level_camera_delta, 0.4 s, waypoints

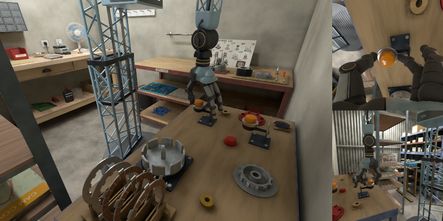R 152 332 711, 0 100 0, 69 0 -72, 53, tips 0 -39 176, 30 94 177, 0 37 178, -30 96 176. Camera 1238, -1 46 89, 100 1 0

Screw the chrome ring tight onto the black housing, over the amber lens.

R501500500499598500485t500512498i500500500m500482496r500499501
